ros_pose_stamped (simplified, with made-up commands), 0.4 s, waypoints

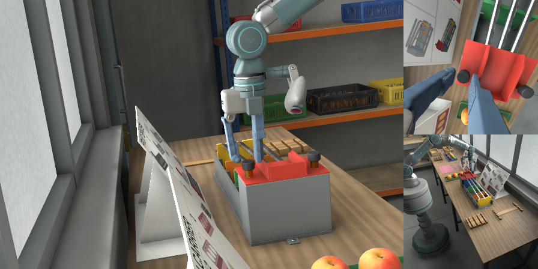R 423 -562 1030, 0 -1 -100, -57 82 -1, 32. Base. Camera 1349 -153 1343, -84 -48 -24, -47 87 -11
pose: {position: {x: 0.4233, y: -0.5624, z: 1.0301}, orientation: {x: 0.298, y: -0.954, z: 0.007, w: 0.000}}
gripper: {position: 0.0323}
base: {forward: 0.0000, left: 0.0000, turn_left: 0.000}

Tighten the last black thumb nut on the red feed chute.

pose: {position: {x: 0.4158, y: -0.5747, z: 1.0164}, orientation: {x: 0.695, y: -0.719, z: 0.003, w: 0.002}}
